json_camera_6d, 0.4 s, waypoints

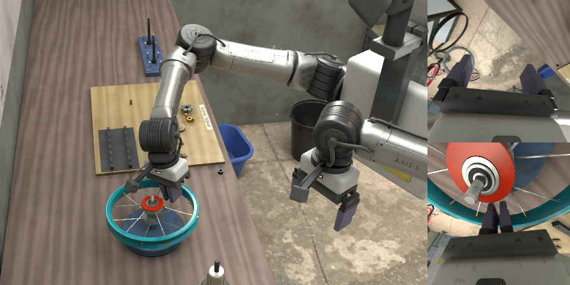R -100 123 1333, 13 80 59, -81 -25 52, 8. L 198 116 1018, -5 80 60, -64 -48 60, 94. Base. Camera 1830, 5 -80 -60
{"right": {"position": [-0.100, 0.123, 1.333], "rotation": [-0.565, 0.549, -0.616, -0.814, -0.251, 0.524], "gripper": 0.008}, "left": {"position": [0.198, 0.116, 1.018], "rotation": [-0.765, 0.355, -0.537, -0.642, -0.481, 0.597], "gripper": 0.094}, "base": [0.000, 0.000, 0.000]}

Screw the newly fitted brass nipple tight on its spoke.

{"right": {"position": [-0.098, 0.123, 1.331], "rotation": [-0.749, 0.401, -0.528, -0.526, -0.844, 0.106], "gripper": 0.000}, "left": {"position": [0.198, 0.116, 1.017], "rotation": [-0.765, 0.355, -0.537, -0.642, -0.480, 0.598], "gripper": 0.094}, "base": [0.000, 0.000, 0.000]}
